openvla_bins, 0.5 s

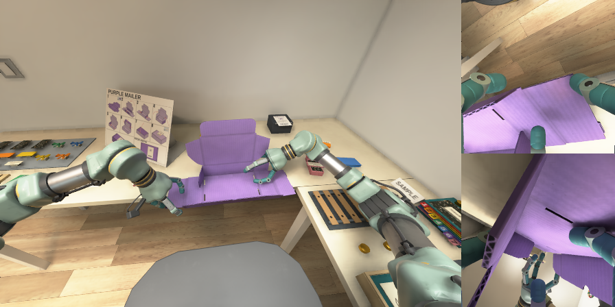R 84 74 636, -82 47 32, 7 64 -76, 73, tips 0 -44 147, 38 22 147, -38 22 146. L -198 171 538, 25 66 71, -96 27 8, 74, tips 0 45 146, 39 -23 147, -39 -23 147. Base. Head -7 40. Camera 514, 0 -76 -65

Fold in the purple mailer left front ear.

128 128 128 128 128 128 170 128 127 128 128 128 128 128 128 128 151 100 151 128 128 128 132 128 128 128 128 128 128 128 128 128 128 128 128 128 128
